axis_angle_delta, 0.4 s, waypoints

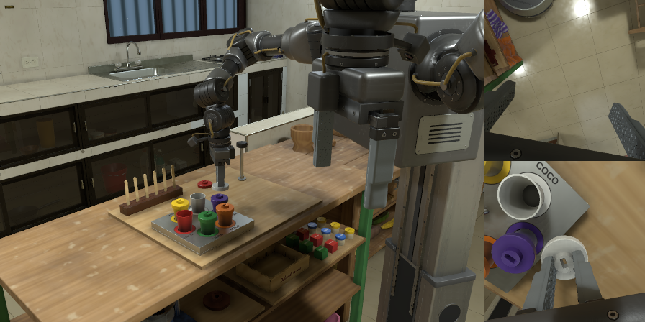R 323 -457 119, 0 0 -100, -7 -100 0, 21. L 381 423 490, 0 0 -100, 0 100 0, 110. Base. Camera 618 836 677, -26 -90 -35, -96 27 0

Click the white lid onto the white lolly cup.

right position: 5.0 1.5 1.6; rotation: -0.01 0.00 1.00 18.2; gripper: 1.1
left position: 0.0 0.0 0.0
base: 0.0 0.0 0.0
